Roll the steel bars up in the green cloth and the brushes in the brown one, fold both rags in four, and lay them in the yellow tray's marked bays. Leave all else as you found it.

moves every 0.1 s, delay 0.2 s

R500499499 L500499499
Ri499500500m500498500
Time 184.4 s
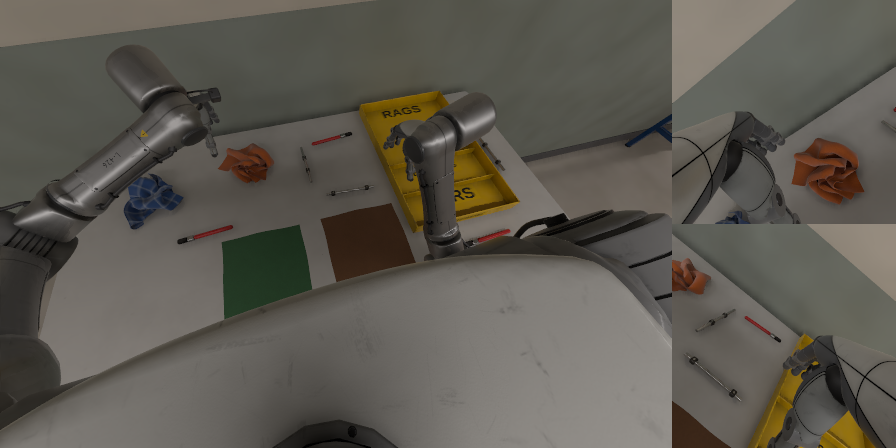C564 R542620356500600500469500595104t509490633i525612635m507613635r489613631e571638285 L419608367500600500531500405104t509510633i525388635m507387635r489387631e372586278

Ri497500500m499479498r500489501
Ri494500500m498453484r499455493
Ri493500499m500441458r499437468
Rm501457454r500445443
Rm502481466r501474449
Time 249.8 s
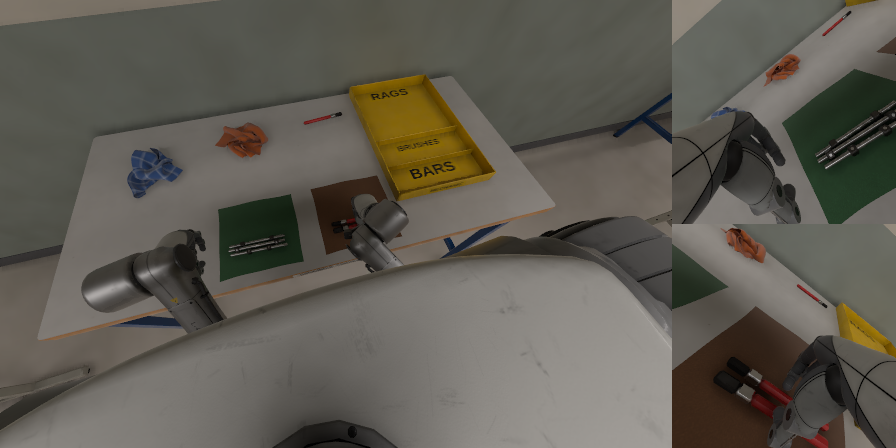C564 R517662331500600500477500597014t516530622i518572624m507547580r489544571e576641244 L411644295500600500524500403014t516471623i518428624m507453580r489457571e459642216

R500482501
R498481507
R496482515
R494485527500499500500
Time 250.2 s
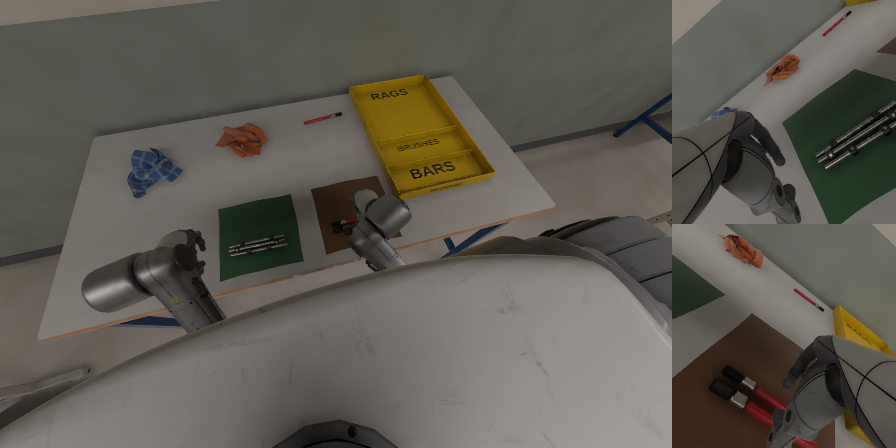C564 R517655333500600500477500597017t516528622i518574624m507547580r489544571e574642248 L411644296500600500524500403014t516471623i518428624m507453580r489457571e459642216

R492488538500498500500
R490491545500498500500e489500551
R488492548500498500500e489497552
R488492550500498500500
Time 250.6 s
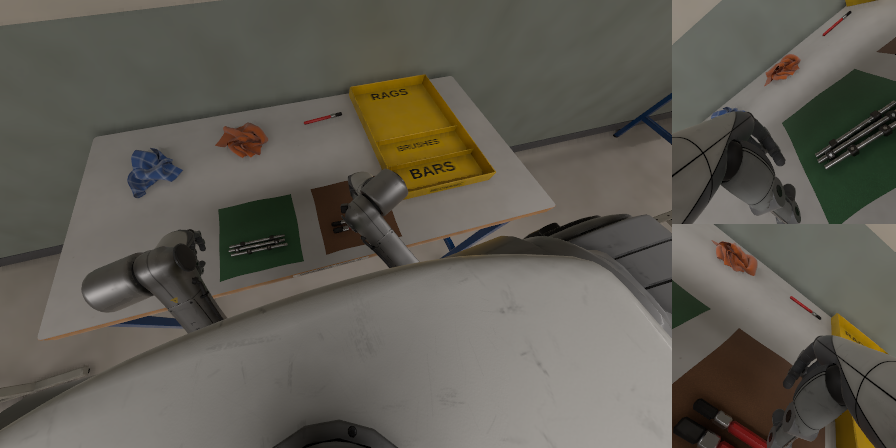C564 R514650347500600500475500597017t516528622i518574624m507547580r489544571e569643265 L411644295500600500524500403014t516471623i518428624m507453580r489457571e459642216

R489492550501498500500
R489493550501497500500
R488493550
R488494550501498501500
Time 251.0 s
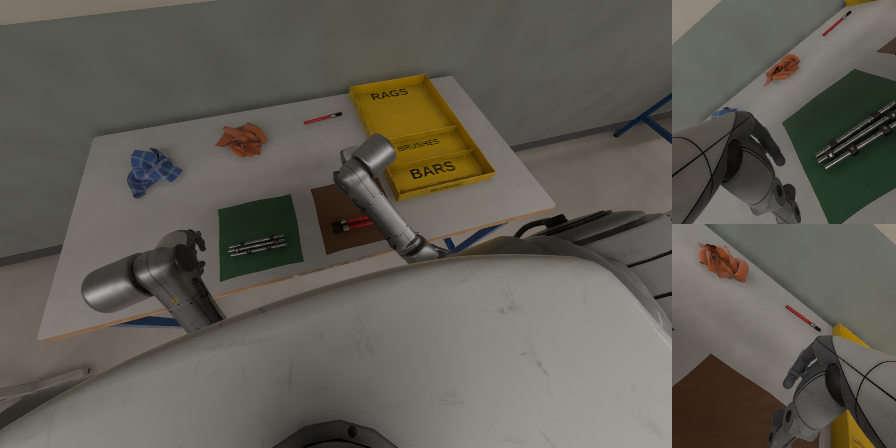C564 R509648369501600499471501596017t516528622i518574624m507547580r489544571e564639286 L411644295500600500524500403014t516471623i518428624m507453580r489457571e459642216

R488496548501498501500
R489499547502498500500
R489502546502498500500
R489505545
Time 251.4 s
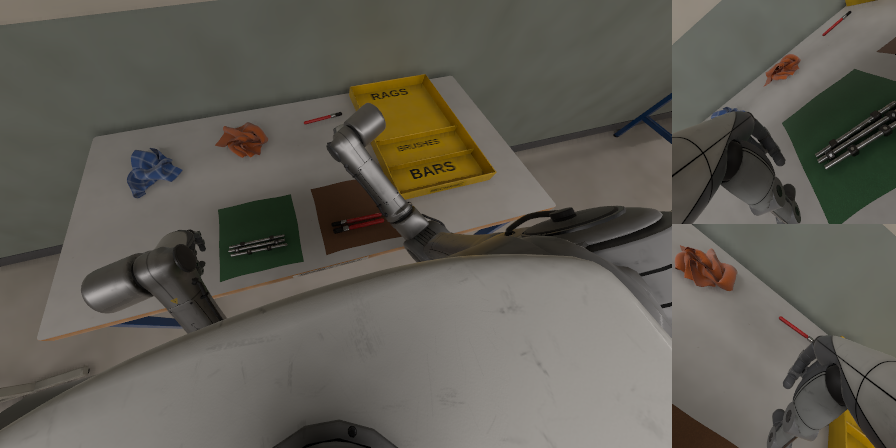C564 R503646389500600499468501595017t516528622i518574624m507547580r489544571e558633303 L411644295500600500524500403014t516471623i518428624m507453580r489457571e459642215

R489507544
R489507544501499500500
R489507544
R489507544502498501500
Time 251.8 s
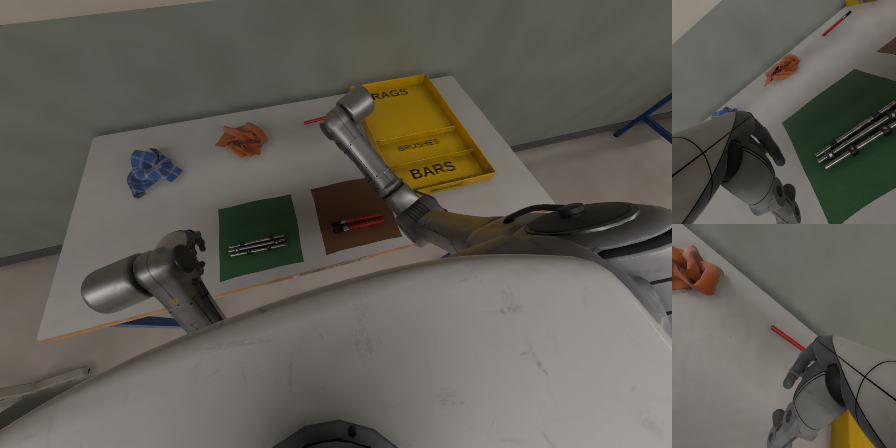C564 R499649408501600499467502594017t516528622i518574624m507547580r489544571e552625316 L411644295500600500524500403014t516471623i518428624m507453580r489457571e459642215

R489507543
R490506541502499500500
R489506538
R492505530502499500500
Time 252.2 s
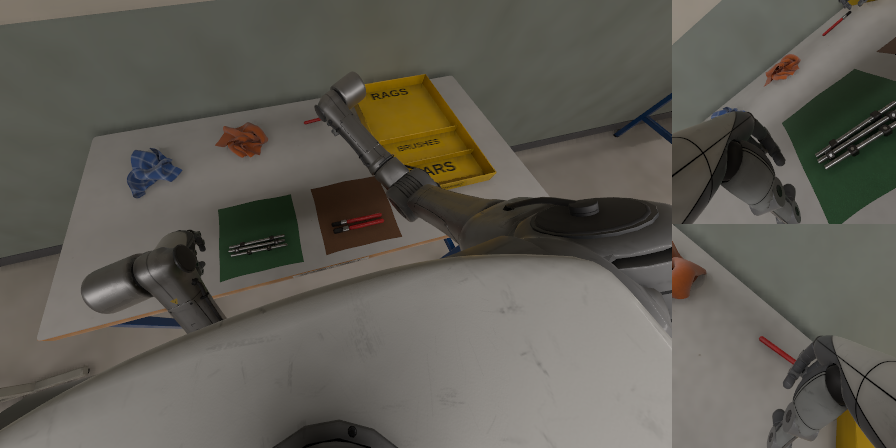C564 R494652427500600499465501594017t516528622i518574624m507547580r489544571e545614328 L411644295500600500524500403014t516471623i518428624m507453580r489457571e459642215

R495503521
R498501510
R500500502
R501500499
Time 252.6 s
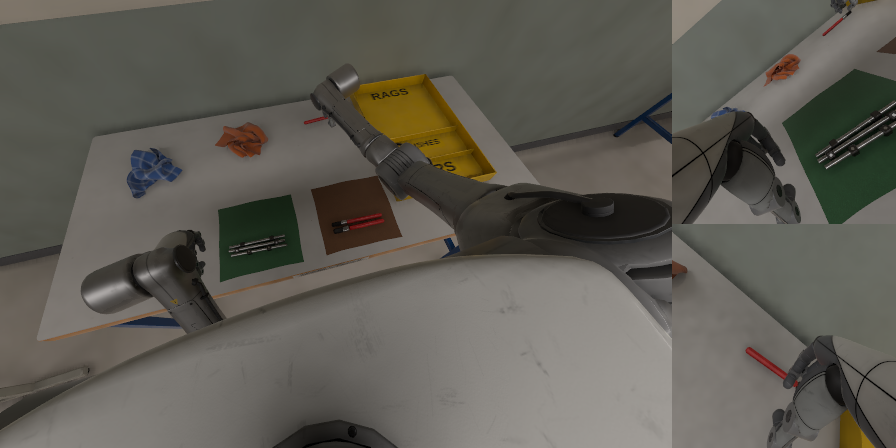C564 R491654437500600499464501593017t516528622i518574624m507547580r489544571e539605335 L411644295500600500524500403014t516471623i518428624m507453580r489457571e459642215

hold
hold
B507500500
B520500500
B532500500
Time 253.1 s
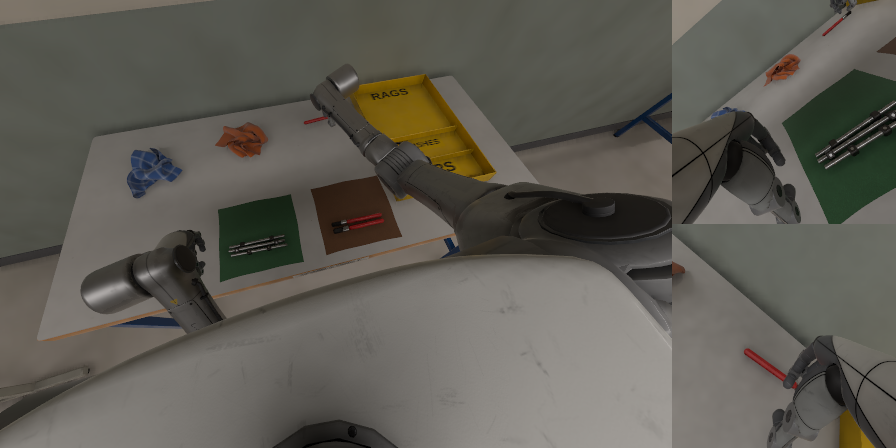C564 R491654437500600500464500593017t516528622i518574624m507547580r489544571e538605335 L411644295500600500524500403014t516471623i518428624m507453580r489457571e459642216

B536500500
B532500500
B522500500
hold
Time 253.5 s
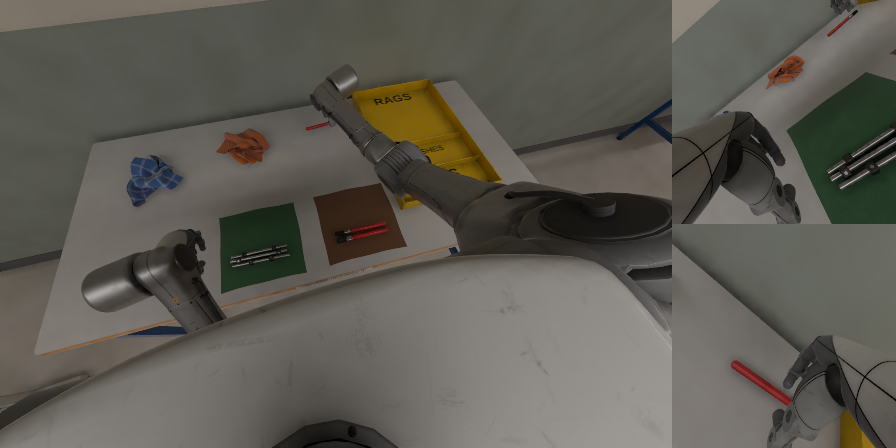C565 R491655437500600500464500593017t516528622i518574624m507547580r489544571e538605335 L411645295500600500524500403014t516471623i518428624m507453580r489457571e459642216

hold
hold
hold
hold
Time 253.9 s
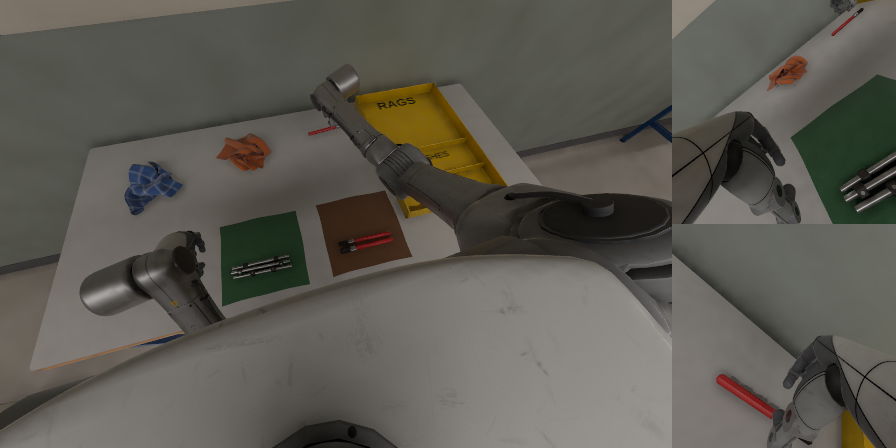C564 R492653437500600501464499593017t516528622i518574624m507547580r489544571e539606335 L411644294500600501524501403014t516471623i518428624m507453580r489457571e459642215

hold
hold
hold
hold
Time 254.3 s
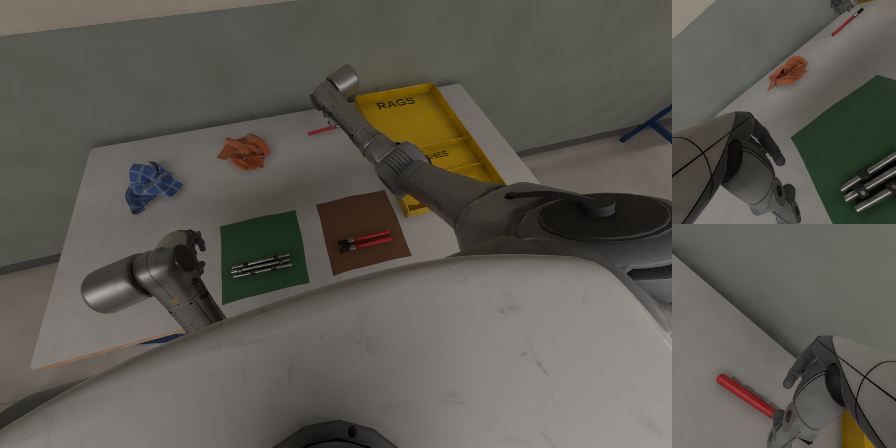C565 R491654437500600500464500593017t516528622i518574624m507547580r489544571e539605334 L411644295500600500524500403014t516471623i518428624m507453580r489457571e459642214

hold
R500502500
R501505499
R501508499
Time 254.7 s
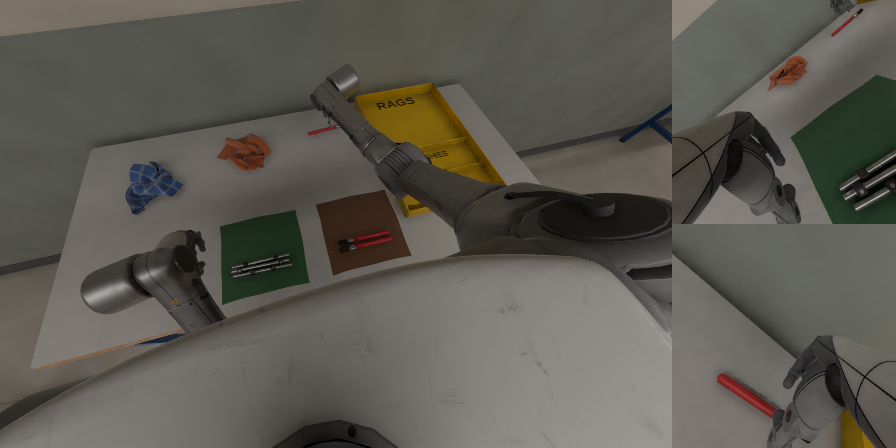C564 R491654437500600500464500593017t516528622i518574624m507547580r489544571e539605335 L411644295500600500524500403014t516471623i518428624m507453580r489457571e459642215

R501511499500499500500
R501512500
R502513499
R501511499
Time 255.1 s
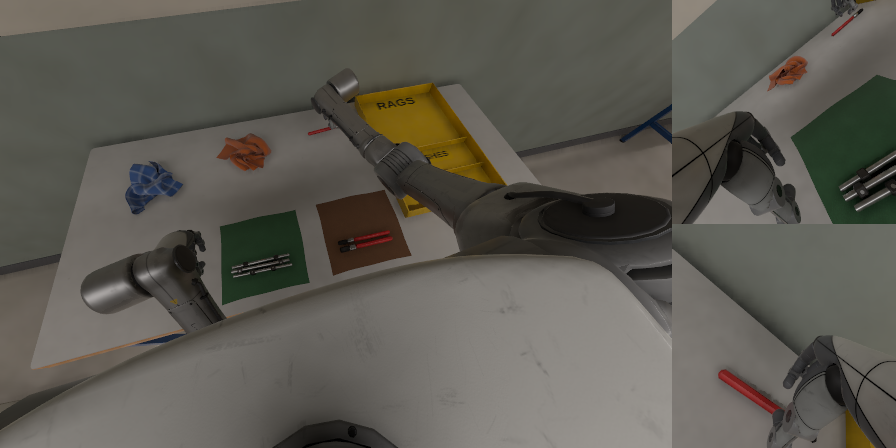C564 R492658437500600500463500593017t516528622i518574624m507547580r489544571e538605335 L411644295500600500524500403014t516471623i518428624m507453580r489457571e459642215

R500510499
R500508499
R500506499
R500504499
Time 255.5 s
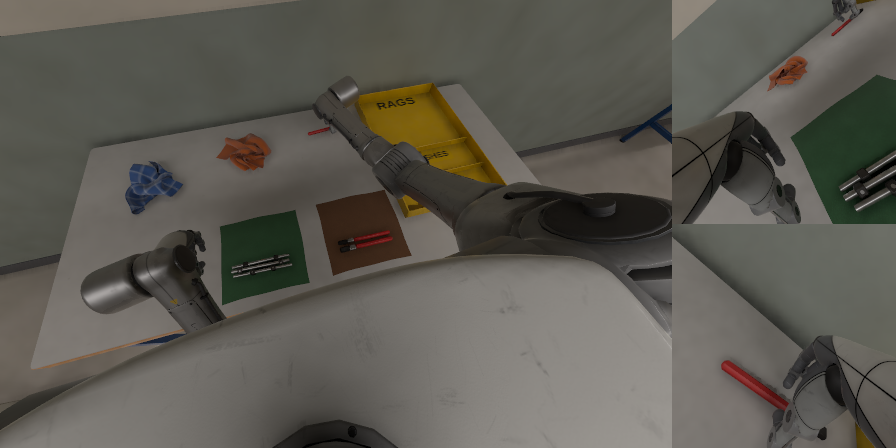C564 R492664438500600500463500593017t516528622i518574624m507547580r489544571e537605334 L411644295500600500524500403014t516471623i518428624m507453580r489457571e459642215

R500502499
R500501498
Ri499500500
hold
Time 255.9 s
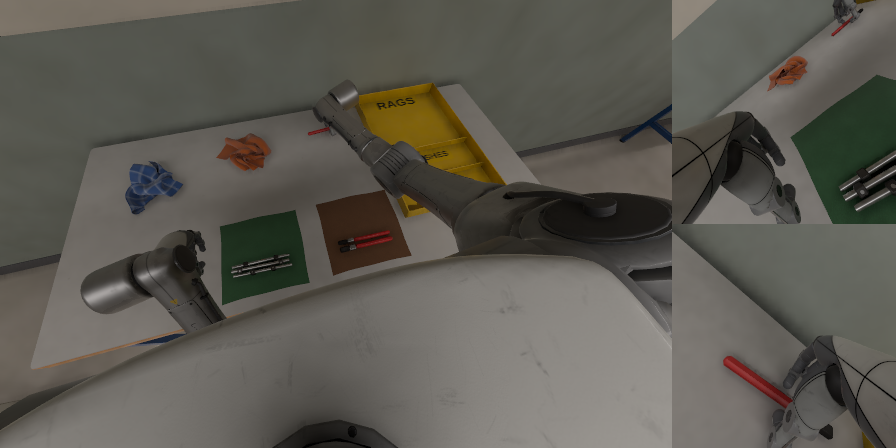C564 R492665438500600500463500593017t516528622i518574623m507547580r489544571e536605334 L411644295500600500524500403014t516471623i518428624m507453580r489457571e459642215

hold
Rt500504500i500497500
Rt501505500i501496500
hold
Rt501505500i501496501
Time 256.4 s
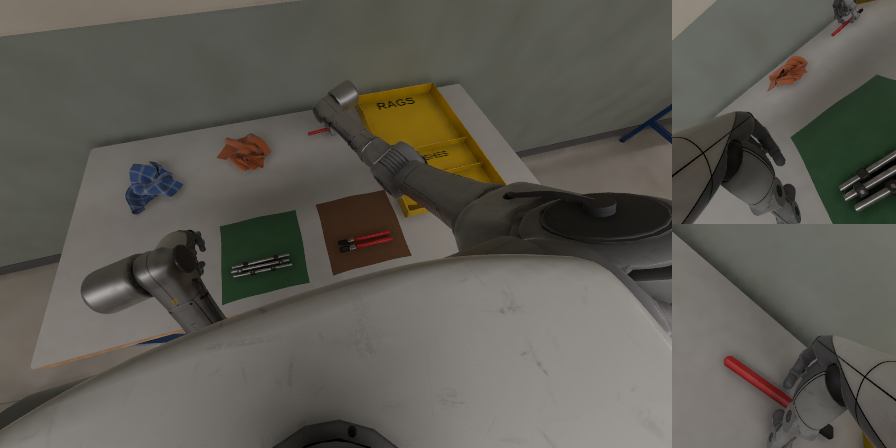C564 R492665438500600500463500593015t516529622i518573623m507547580r489544571e536605334 L411644295500600500524500403014t516471623i518428624m507453580r489457571e459642215

Rt501505500i500496501
Ri500496501
Rt501505500i500495500
Rt501505500i501495500
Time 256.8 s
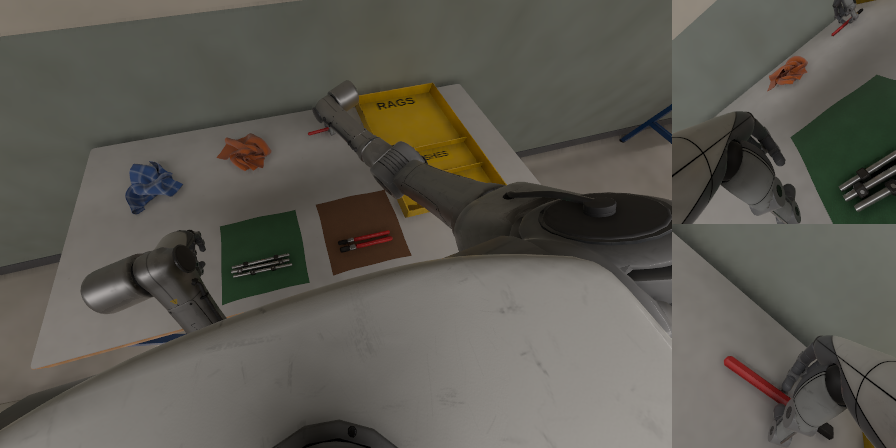C564 R492665438500600500463500593006t517535622i518568624m507547580r489544571e536605334 L411644295500600500524500403014t516471623i518428624m507453580r489457571e459642215

Ri501495500
Rt500501499i500499499
Rt500504498i500496498m500500498r500500498
Rt500505498i500495497m500500496r500500497
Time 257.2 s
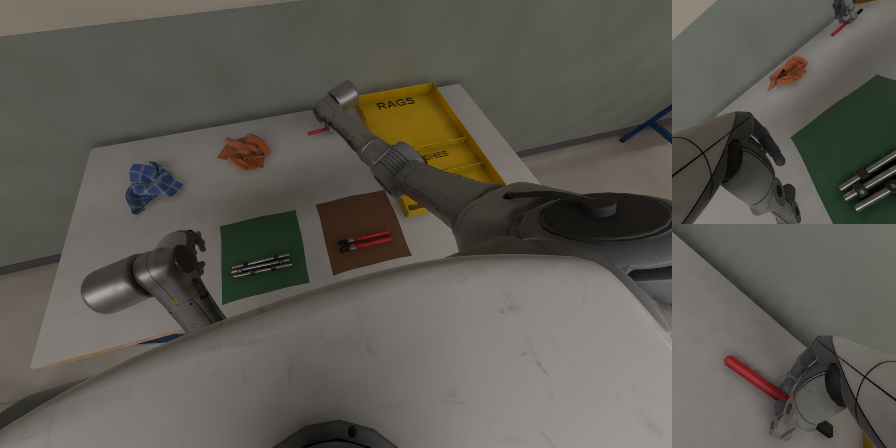C564 R492665438500600501463500593002t518538623i519565624m507547580r489544571e536605334 L411644295500600500524500403014t516471623i518428624m507453580r489457571e459642215

Rr500500497
Rm500500497r500500497
Rt500505499m500500497r500500497
Rt500505499m500500497r500500497
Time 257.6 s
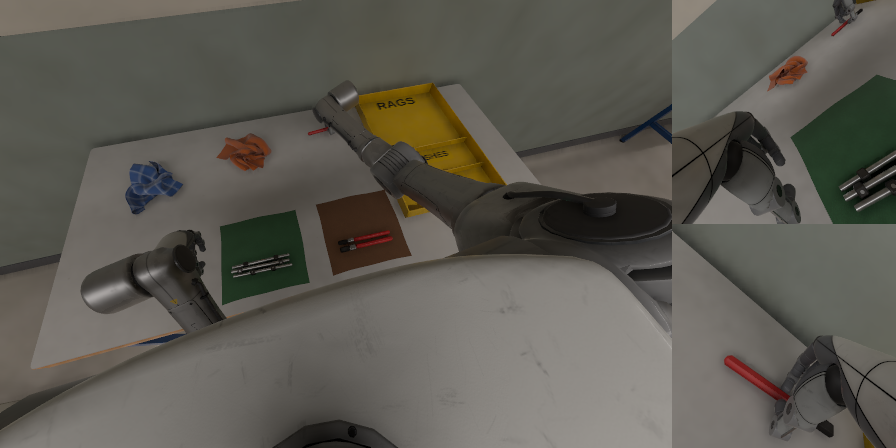C564 R492666438500600500463500593001t518539622i519565623m507547576r489544568e536605334 L411644295500600500524500403014t516471623i518428624m507453580r489457571e459642215

Rt500505499m500500497r500501497
R501499499m500500497r500501497
R501497499
R501495499t500504498i501495499m500500497r500501497
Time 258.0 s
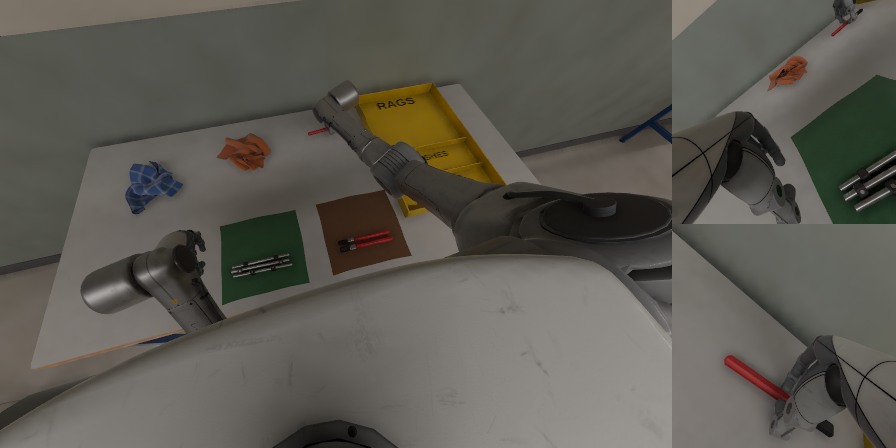C564 R492666438500600500463500593001t518539622i519565623m507547573r489544564e536605334 L411644295500600500524500403014t516471623i518428624m507453580r489457571e459642215

R500492499
R500490499t500504498m500501497r500501498
R500489498
R500488498
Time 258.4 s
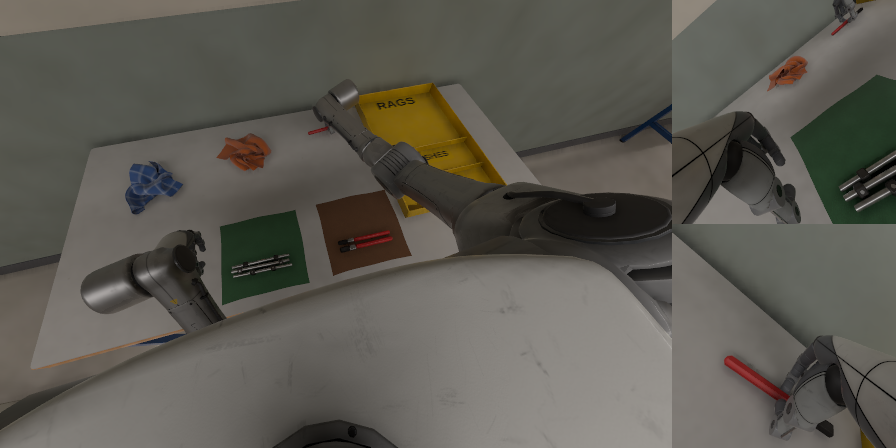C564 R492664438500600500463500593001t518539622i519565623m507547570r489546561e537605334 L411644295500600500524500403014t516471623i518428624m507453580r489457571e459642215

R500488499
R500489499
R500489499
R501489499
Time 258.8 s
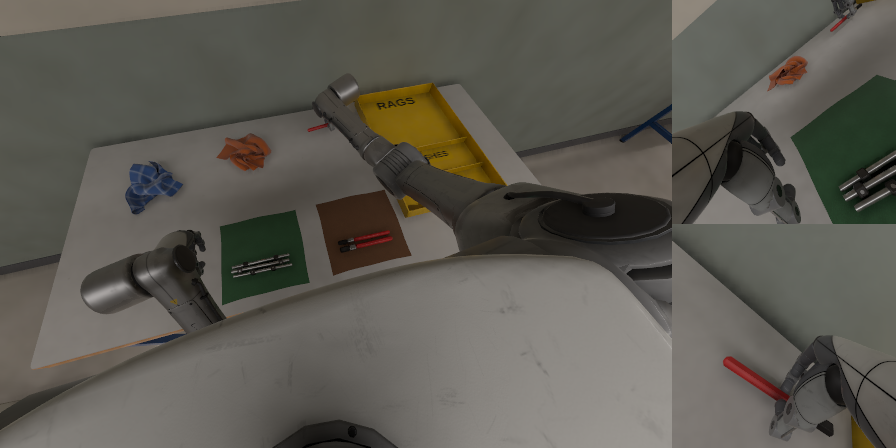C564 R492659438500600500463500593002t518539622i519565623m507548568r489546560e538605334 L411644295500600500524500403014t516471623i518428624m507453580r489457571e459642215

R500490499
R500492499
R500493499
hold
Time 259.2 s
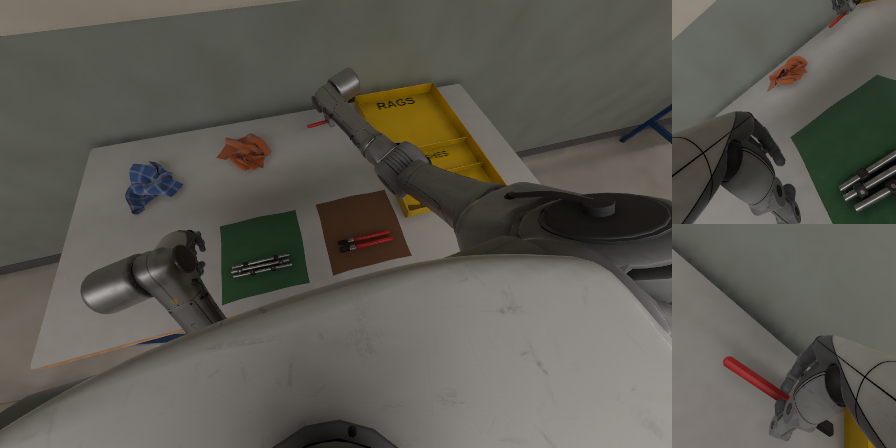C564 R492656438500600500463500593002t518539622i519565623m507548568r489546560e538605335 L411644295500600500524500403014t516471623i518428624m507453580r489457571e459642215

hold
hold
B497502500
B489509500
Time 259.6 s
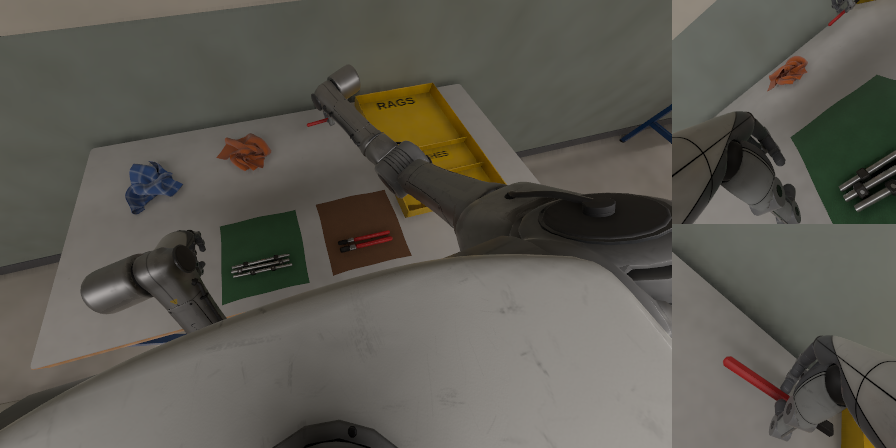C564 R492655438500600500463500593002t518539622i519565623m507548568r489546560e539605335 L411644295500600500524500403014t516471623i518428624m507453580r489457571e459642215

R500497497 B478519500
B467529500
B459535500
B455538500
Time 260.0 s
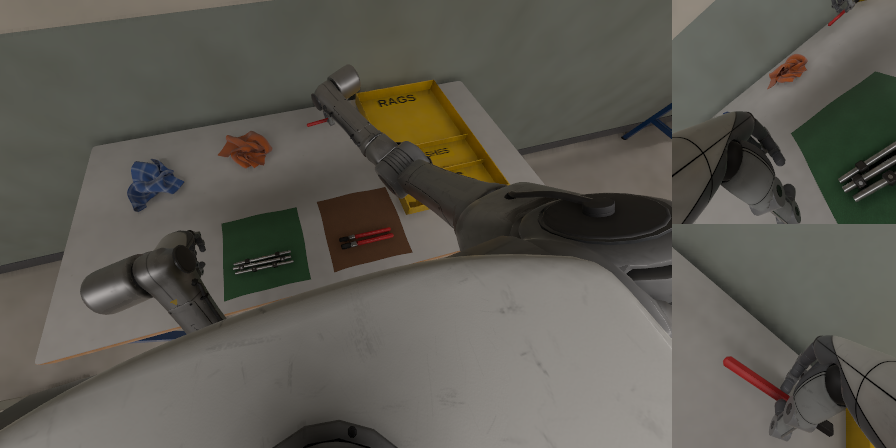C565 R492655436500600500463500593002t518539622i519565623m507548568r489546560e537605330 L411644293500600500524500403014t516471623i518428624m507453580r489457571e457642210

B455539500
B458536500
B465530500
B474522500
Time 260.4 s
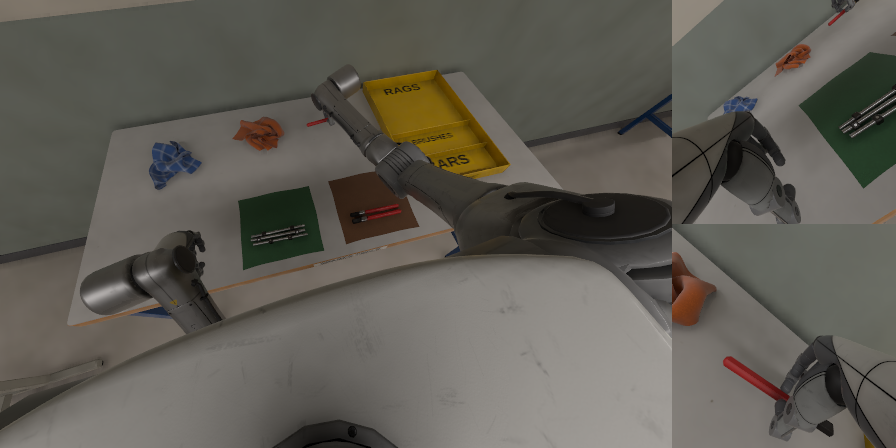C564 R492654438500600500463500593002t518539622i519565623m507548568r489546560e538605333 L411644295500600500524500403014t516471623i518428624m507453580r489457571e458642213

B486512500
R502501502
hold
hold
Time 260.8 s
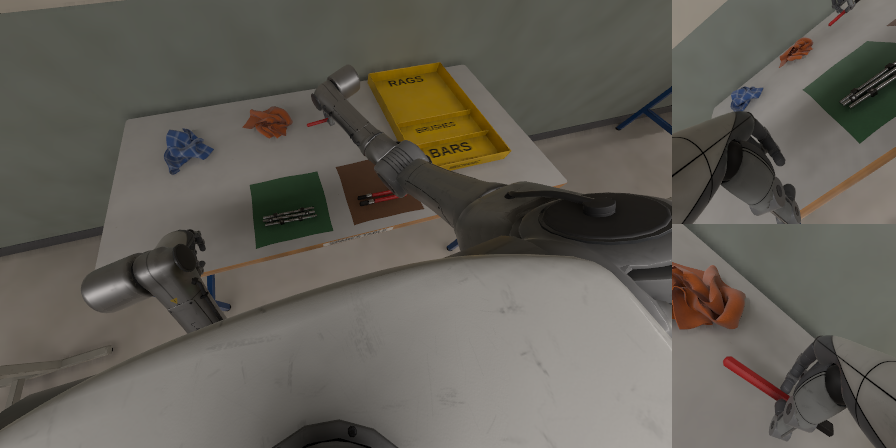C564 R492654439500600501463500593002t518539622i519565623m507548568r489546560e539605337 L411644296500600501524501403014t516471623i518428624m507453580r489457571e460642217

hold
hold
hold
hold
